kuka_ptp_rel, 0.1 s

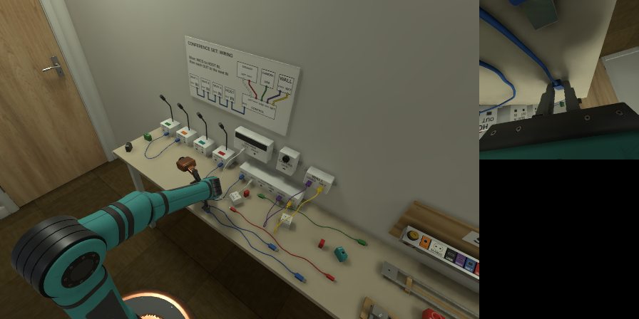R joints -18 -2 125 56 57 -107, 538 323 17, -3 73 -69, -100 -4 0, 19. Base. Camera 180 -367 880, 53 54 -65, 74 -67 5

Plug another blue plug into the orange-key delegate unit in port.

PTP_REL {A1 -0.01, A2 -0.06, A3 -0.03, A4 -0.05, A5 0.04, A6 0.09}
GRIP(0.0)
